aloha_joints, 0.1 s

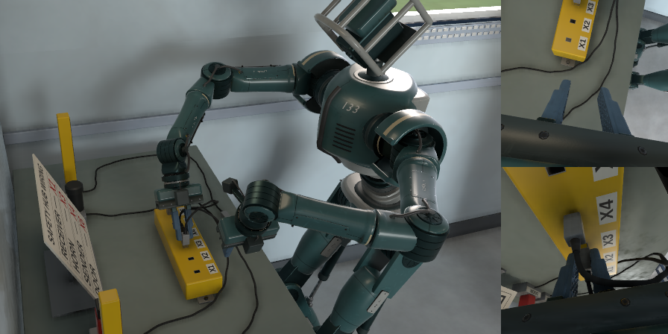R joints 93 12 -109 68 -58 52 134, 540 47 901, -1 49 -87, -100 0 1, 17. L joints 87 61 -77 88 -66 87 119, 489 278 1021, 0 -48 -87, -100 -1 1, 38. Torso joints 380. Base. Camera 848 1159 1775, -34 -79 -50, -93 36 5
[1.518, 1.072, -1.347, 1.536, -1.153, 1.513, 2.071, 0.35, 1.620, 0.216, -1.910, 1.194, -1.016, 0.900, 2.337, 0.16, 0.380, 0.000, 0.000, 0.000]

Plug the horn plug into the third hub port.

[1.517, 1.071, -1.347, 1.534, -1.153, 1.513, 2.070, 0.35, 1.617, 0.213, -1.911, 1.190, -1.017, 0.900, 2.335, 0.00, 0.380, 0.000, 0.000, 0.000]
